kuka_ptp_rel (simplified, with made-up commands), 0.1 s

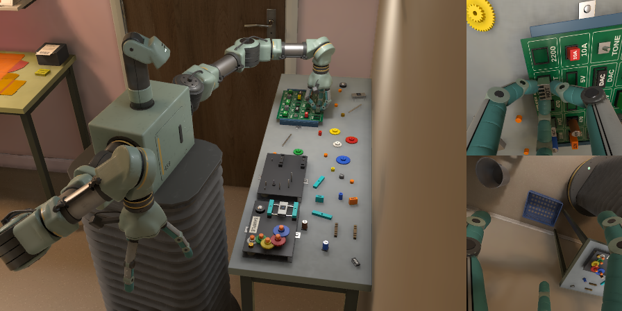R joints 170 77 -131 113 -135 164 53, 285 -443 321, 0 0 -100, 0 100 0, 142, tips 0 -82 147, 71 41 147, -71 41 147. L joints 70 84 -73 61 -123 106 156, 351 710 49, 0 -2 -100, -84 -55 1, 16, tips 0 16 146, 14 -8 147, -14 -8 146. Torso joints 342. Base. Camera 789 -1107 1164, -33 74 -59, 92 38 -4

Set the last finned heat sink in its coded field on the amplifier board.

L: PTP_REL {A1 -0.03, A2 -0.05, A3 -0.02, A4 -0.42, A5 0.05, A6 -0.06, A7 -0.34}
L: GRIP(1.0)
